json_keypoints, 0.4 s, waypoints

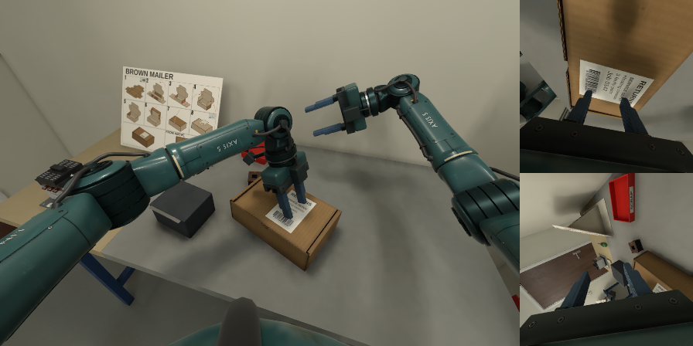R 645 -190 1070, 25 86 -45, -24 -39 -89, 60. L 452 -113 950, -26 -26 -93, 72 -69 -1, 50. Base. Head -4 41. Camera 113 -6 1354, 75 -5 -66, -7 -100 0
{"right": {"points": [615.1, -293.0, 1124.3, 654.9, -174.3, 1105.8, 635.5, -206.0, 1034.7]}, "left": {"points": [484.1, -82.1, 1061.9, 477.7, -137.8, 950.2, 427.2, -89.1, 950.8]}, "base": [0.0, 0.0, 0.000], "head": [-0.069, 0.715]}

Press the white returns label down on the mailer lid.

{"right": {"points": [615.0, -292.5, 1124.8, 654.9, -173.9, 1106.3, 635.4, -205.6, 1035.2]}, "left": {"points": [475.0, -71.9, 1047.3, 468.9, -128.5, 936.0, 418.3, -79.9, 936.2]}, "base": [0.0, 0.1, 0.000]}
